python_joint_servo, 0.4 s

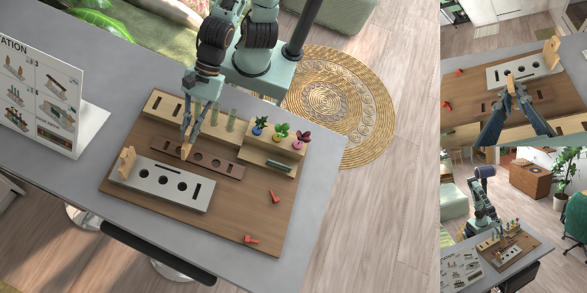R joints -24 -13 -34 129 0 24 -13, 484 -70 154, 62 1 -79, 2 -100 0, 11. Torso joints 287. Base. Camera 893 77 974, -45 -6 -89, -34 94 10
arm.servo_j([-0.425, -0.231, -0.592, 2.256, 0.005, 0.427, -0.223])
arm.gripper.move(0.011)
torso.move(0.287)
base.move(0.000, 0.000, 0.000)

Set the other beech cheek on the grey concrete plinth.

arm.servo_j([-0.523, 0.010, -0.592, 2.092, 0.182, 0.379, -0.245])
arm.gripper.move(0.000)
